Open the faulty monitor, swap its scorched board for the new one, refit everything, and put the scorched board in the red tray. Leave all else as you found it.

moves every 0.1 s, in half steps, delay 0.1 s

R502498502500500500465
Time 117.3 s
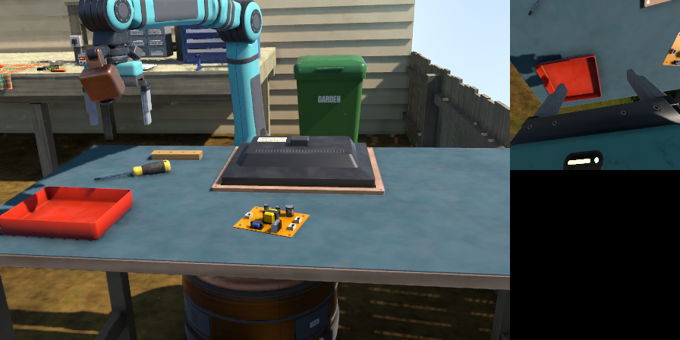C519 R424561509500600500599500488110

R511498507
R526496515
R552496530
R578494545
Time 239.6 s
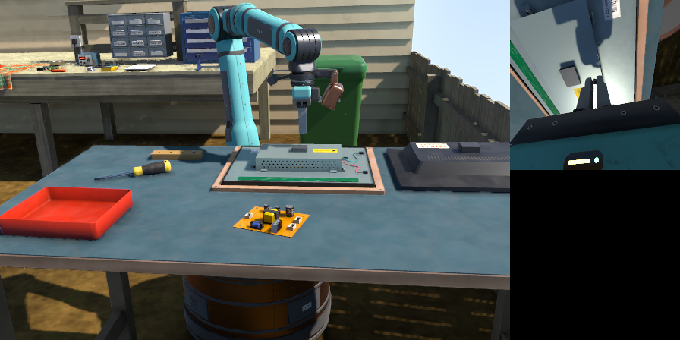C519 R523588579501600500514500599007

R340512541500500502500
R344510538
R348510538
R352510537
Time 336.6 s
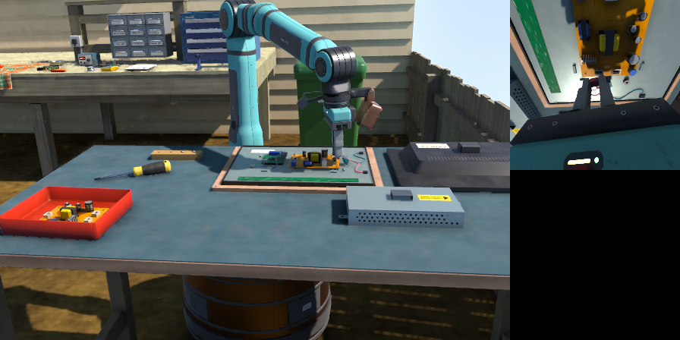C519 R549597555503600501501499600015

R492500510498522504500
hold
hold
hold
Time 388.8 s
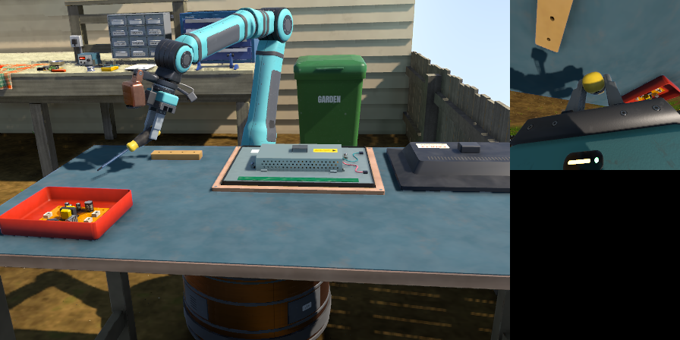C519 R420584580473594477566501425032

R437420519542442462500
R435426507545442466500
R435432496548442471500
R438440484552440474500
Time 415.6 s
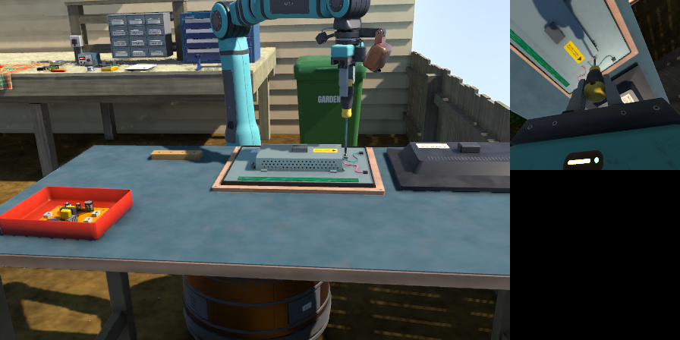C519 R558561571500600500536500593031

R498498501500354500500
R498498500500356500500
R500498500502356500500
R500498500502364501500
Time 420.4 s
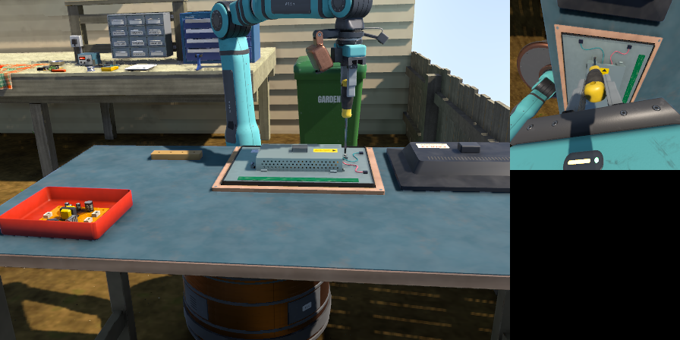C519 R559561571500600499538499408031

R498496504500356500500
R496498505500354500500
R498498504500354500500
R497498504500354500500
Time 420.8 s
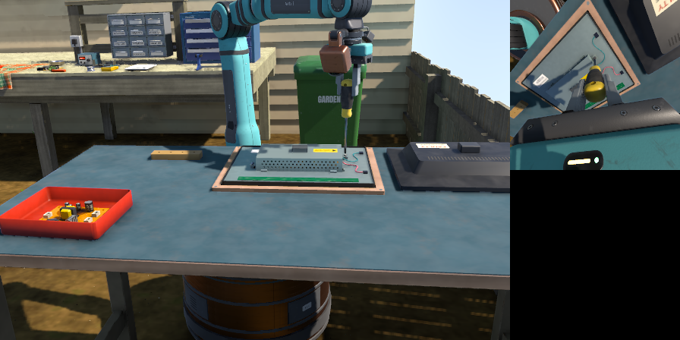C519 R558561571500600499593500463031

R497498503500354500500
R496498502500356500500
R496498502500356498500
R496498501501356498500
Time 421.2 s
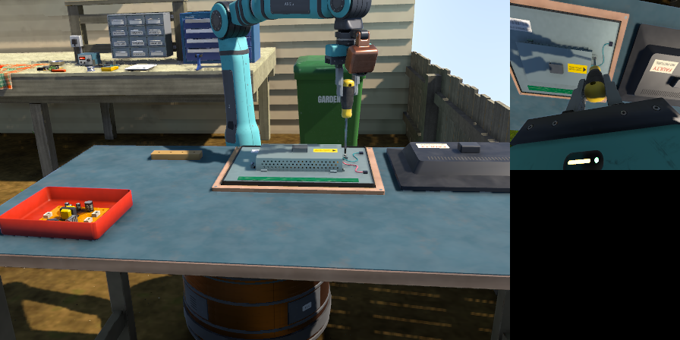C519 R558561571500600500592500540031

R497496501500354500500
R497496500500354500500
R497496500500354500500
R498498501500354500500
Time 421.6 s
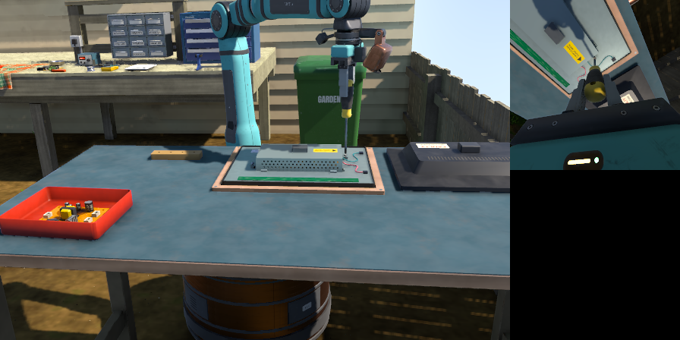C519 R558561571500600500535500594031

R498498501500356500500
R500498500500356500500
R500498500502356500500
R500498500502364501500
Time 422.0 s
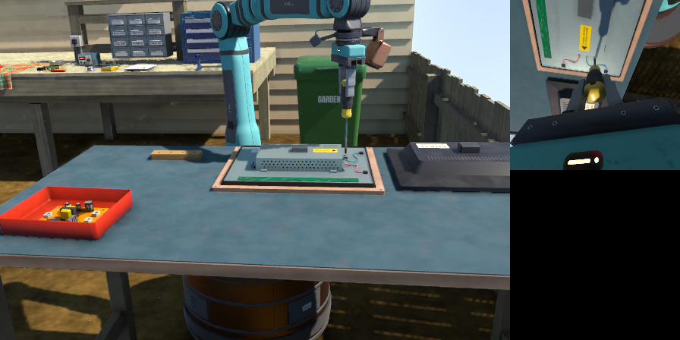C519 R558561571500600500458500591031

R500504500500406500500
R499508501500462500500
R497510503500534500500
R498506504500588500500
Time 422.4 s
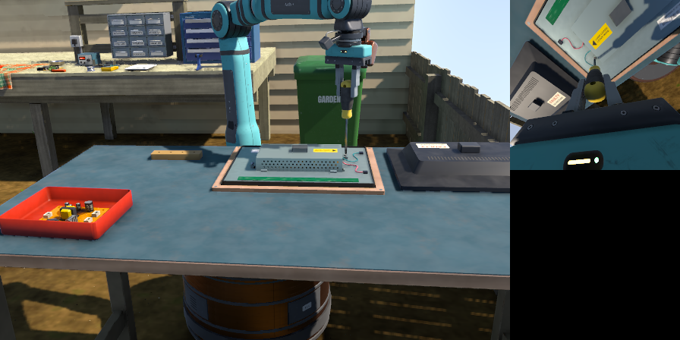C519 R558562570500600501422499562031

R498502504500622500500
R499502504500638500500
R498502503500644500500
R499502504500646500500
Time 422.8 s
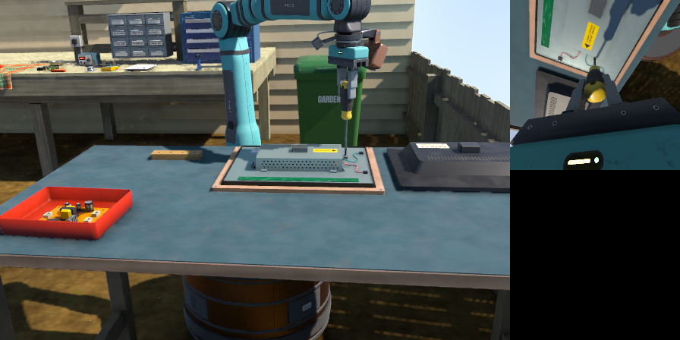C519 R558563571500600501473499596031

R499502504500648500500
R500502504500648502500
R501502504498648502500
R500502504498646501500
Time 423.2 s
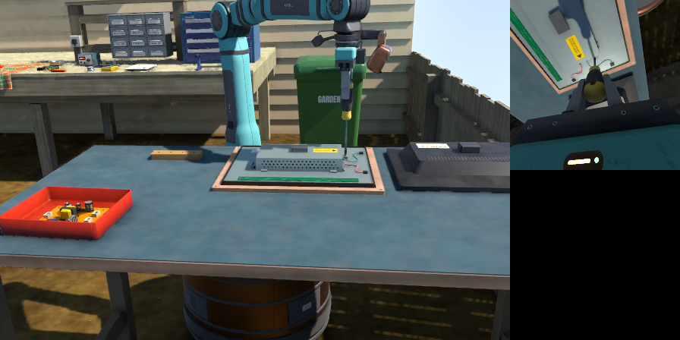C519 R558563571501600501550499587031

R501502504498646501500
R500502503499646501500
R501502503499648502500
R499502502499648502500
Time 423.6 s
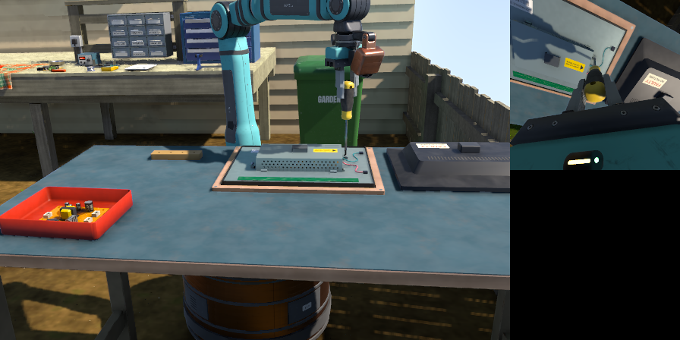C519 R558563571501600500597499525031

R500502502500648502500
R500502502500646502500
R500502500500646502500
R500502500501646502500
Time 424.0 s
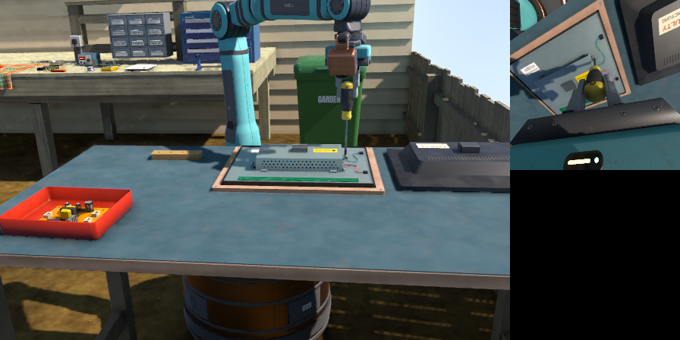C519 R558563571501600500585499448031

R500502500501648502500
R500502500500648503500
R500502500499648502500
R497502501499646502500
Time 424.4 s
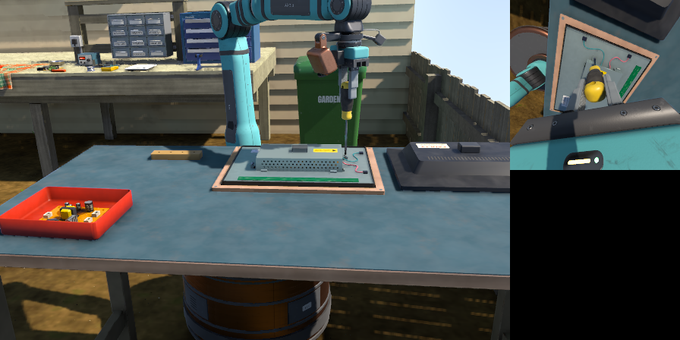C519 R559563571500600499522499403031

R498502500500646500500
R498502500500640500500
R498502501501602502500
R498502501501560502500
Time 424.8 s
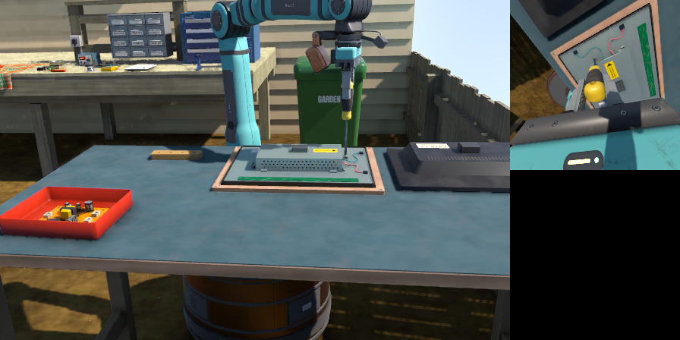C519 R559563570500600499448500415031

hold
hold
hold
hold
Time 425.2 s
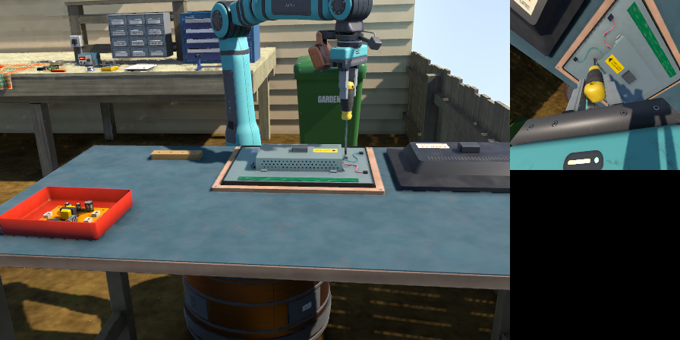C519 R559563570500600500434500425031

R498494504500494500500
R498488504500480500500
R498486504500442500500
R498488504500402500500
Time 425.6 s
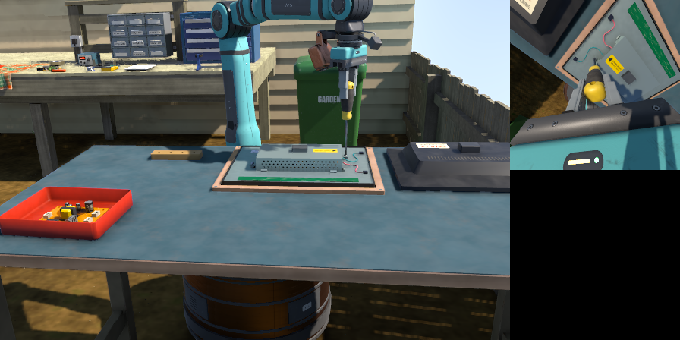C519 R559562570500600500438500421031

R501494504500374500500
R500496504500360500500
R499496504498356501500
R498498504498354500500
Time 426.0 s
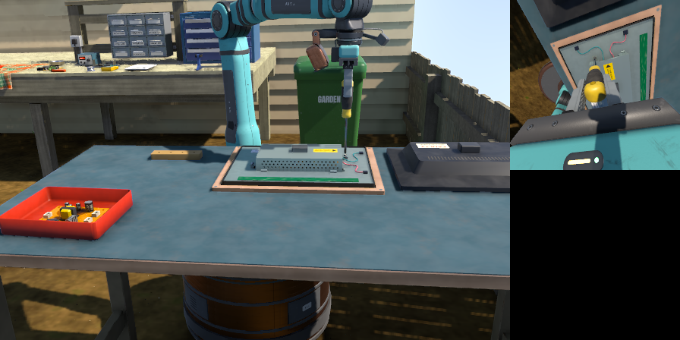C519 R559561571500600500500500400031

R498498504498354500500
R499498504500354500500
R498498504500354500500
R497498503500354500500
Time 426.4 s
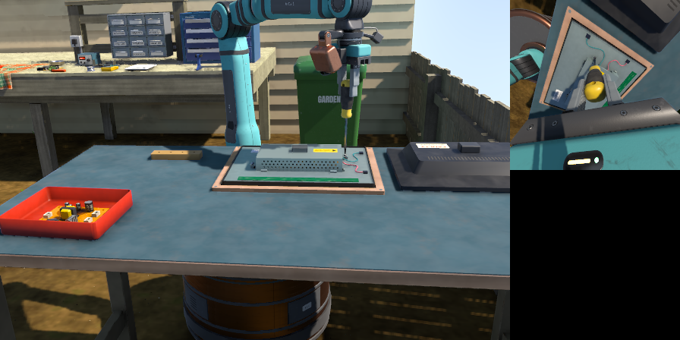C519 R559561571500600499572500431031

R497498502500354500500
R496496504500354500500
R497496503500354500500
R496498502500354498500
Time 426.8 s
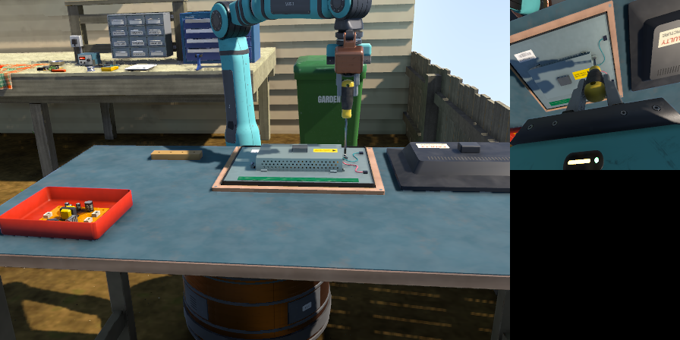C519 R558561571500600500600500503031

R496498501500354498500
R497498501501362498500
R497504501500406500500
R499508501500462500500
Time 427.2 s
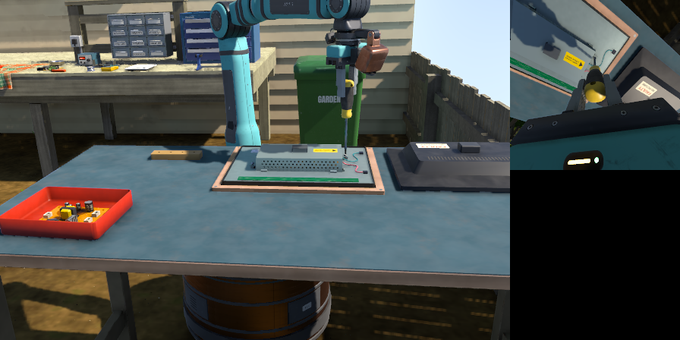C519 R558562571501600500569499573031

R498510501500530500500
R500506503500578500500
R500504503500610500500
R500504503500624500500
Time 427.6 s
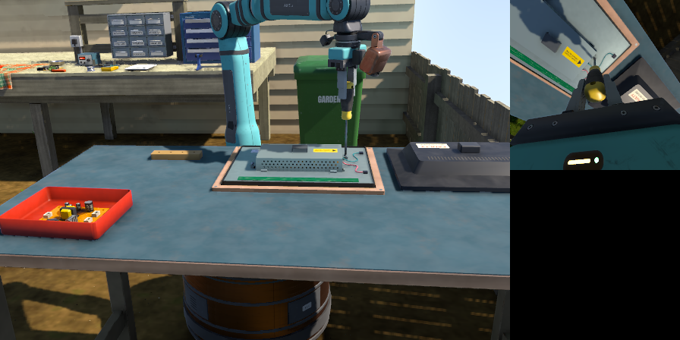C519 R558563571501600500578499563031

R501504503500628500500
R501504503499630502500
R501504502499630502500
R502504502500632502500
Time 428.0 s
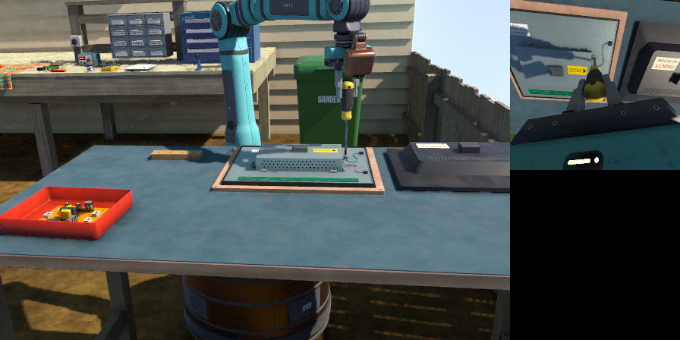C519 R558563571501600500600499499031

R500504500500632500500
R500504500500632500500
R500504500500632500500
R500506500501626502500
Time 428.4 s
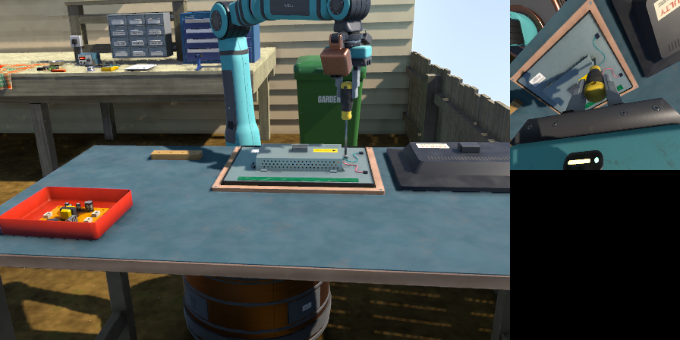C519 R558563571501600499576499435031

R500506500501594501500
hold
R499506502499528502500
hold
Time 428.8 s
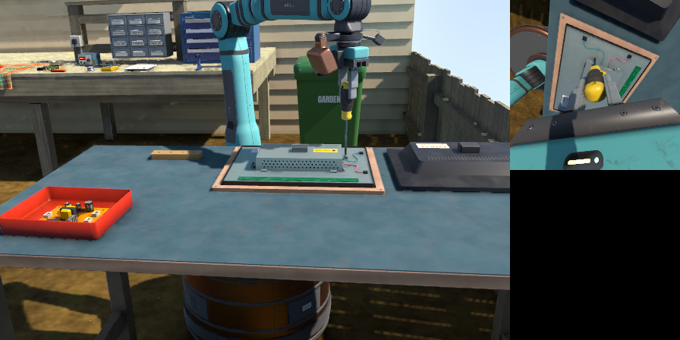C519 R559563571501600499539499408031

R499506502499508502500
hold
R499504502500502500500
R499504502500494500500
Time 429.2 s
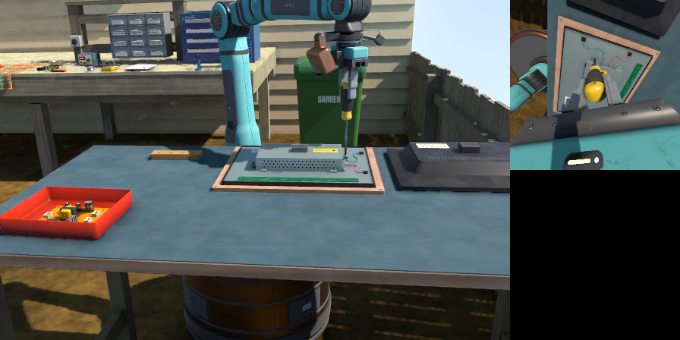C519 R559563571500600499537499407031

R499502502500486500500
R499498502
R499494502499490502500
hold
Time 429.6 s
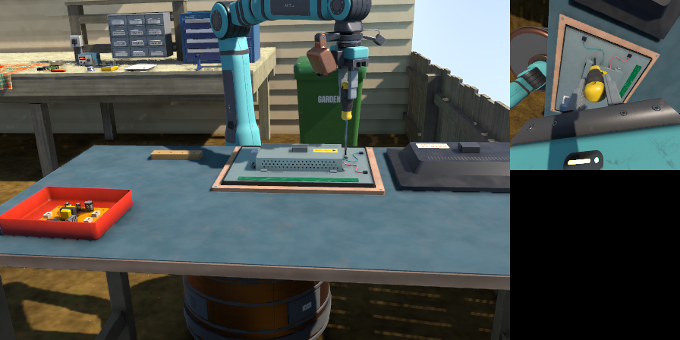C519 R559563571500600500542499409031

R498492504
hold
hold
hold
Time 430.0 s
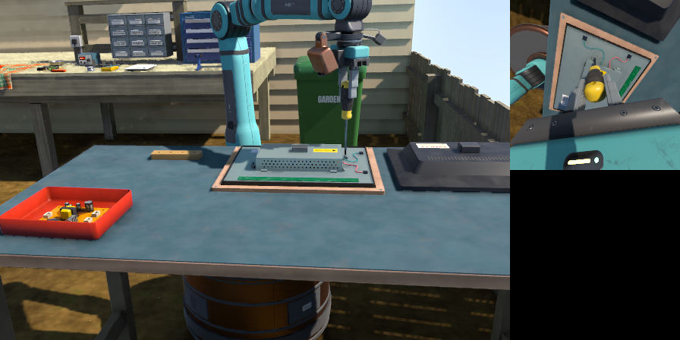C519 R559562571500600499543499410031

hold
R499482502
R499462502500498500500
R495430502500490500500
R487410500500476500500
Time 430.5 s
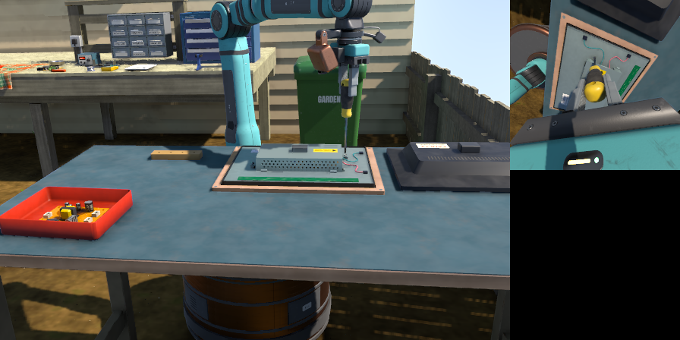C519 R559559571500600499543499410031

R469418496500444500500
R449442493500412500500
R435470490500386500500
R428488490500376500500
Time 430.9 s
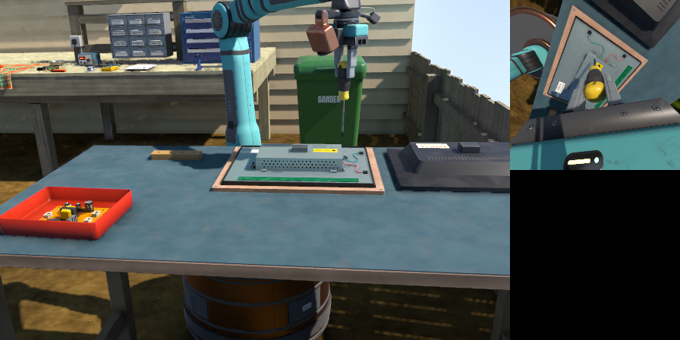C519 R554548570500600499569500428031

R426496488500372500500
R427500488500370500500
R427500488500368500500
R427500490500368500500
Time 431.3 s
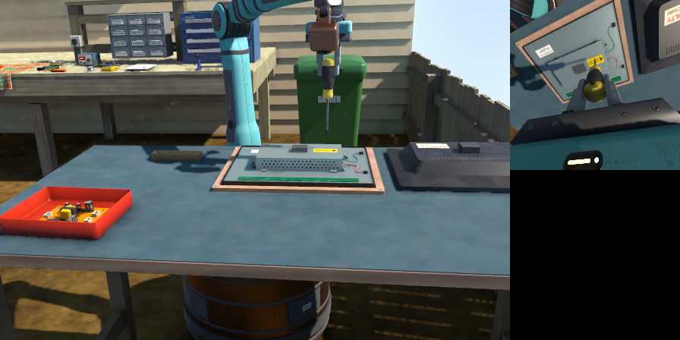C519 R542547568501600500599499490031

R426500489500368500500
R427500489500370500500
R428500488500370500500
R428500488500368500500
